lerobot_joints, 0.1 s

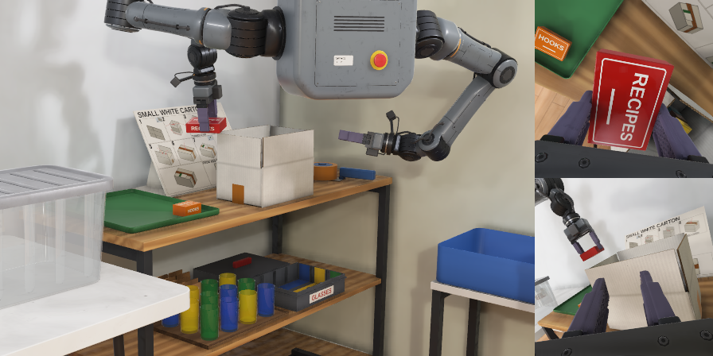R joints 53 71 -122 113 52 32 -114, 375 -186 212, 51 85 14, 85 -49 -16, 40. L joints 104 53 -106 119 -71 1 32, 451 221 252, 14 -13 -98, 82 -55 19, 70. Torso joints 562. Base. Camera -1909 893 551, 92 -34 -19, -34 -94 1
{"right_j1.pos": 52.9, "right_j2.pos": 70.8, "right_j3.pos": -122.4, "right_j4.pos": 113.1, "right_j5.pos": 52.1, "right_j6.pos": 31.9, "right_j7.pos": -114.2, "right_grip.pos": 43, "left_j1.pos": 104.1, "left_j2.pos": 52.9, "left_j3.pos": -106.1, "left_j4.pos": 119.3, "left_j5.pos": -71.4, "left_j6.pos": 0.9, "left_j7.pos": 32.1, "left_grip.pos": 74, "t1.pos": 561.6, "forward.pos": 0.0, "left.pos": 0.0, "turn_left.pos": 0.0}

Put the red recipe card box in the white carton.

{"right_j1.pos": 52.9, "right_j2.pos": 70.7, "right_j3.pos": -122.4, "right_j4.pos": 113.1, "right_j5.pos": 52.2, "right_j6.pos": 31.9, "right_j7.pos": -114.2, "right_grip.pos": 43, "left_j1.pos": 102.4, "left_j2.pos": 44.7, "left_j3.pos": -103.7, "left_j4.pos": 117.6, "left_j5.pos": -69.5, "left_j6.pos": 0.8, "left_j7.pos": 29.3, "left_grip.pos": 68, "t1.pos": 561.6, "forward.pos": -0.1, "left.pos": 0.0, "turn_left.pos": 0.0}
